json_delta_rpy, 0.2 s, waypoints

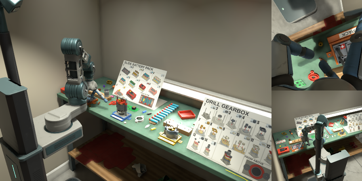R 413 131 57, 0 0 -100, 93 36 0, 22, tips 0 -20 127, 124 0 138, 0 20 127, -124 0 138. Base. Camera -510 -1013 791, 72 56 -41, 62 -78 1

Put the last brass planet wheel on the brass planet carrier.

{"arm": {"position": {"x": 0.3, "y": 8.2, "z": -5.1}, "rotation": {"roll": 0.0, "pitch": -0.1, "yaw": 2.1}, "thumb": {"thumb_x": 0.0, "thumb_y": -0.1, "thumb_z": 0.0}, "index": {"index_x": -0.1, "index_y": 0.0, "index_z": 0.2}, "middle": {"middle_x": 0.0, "middle_y": -0.1, "middle_z": -0.1}, "ring": {"ring_x": 0.3, "ring_y": 0.0, "ring_z": 0.7}}, "base": {"forward": -0.3, "left": 0.0, "turn_left": 0.0}}
